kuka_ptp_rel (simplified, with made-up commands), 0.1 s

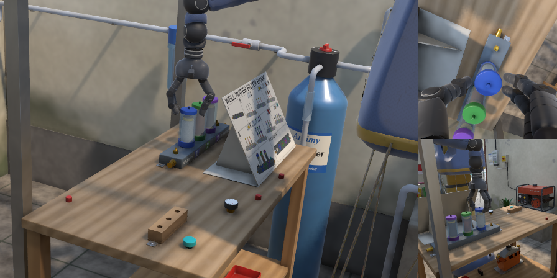R joints 88 46 -105 91 -73 -2 116, 798 -356 171, 0 0 -100, 95 33 0, 64, tips 0 -44 177, 15 42 178, -15 43 178. Torso joints 878. Base. Camera -21 1427 798, 36 -87 -35, -91 -41 8

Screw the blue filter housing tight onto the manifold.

PTP_REL {A1 1.00, A2 -0.20, A3 -1.99, A4 0.06, A5 1.34, A6 0.60, A7 -10.70}
GRIP(64.1)
SET_torso({t1 2.4})
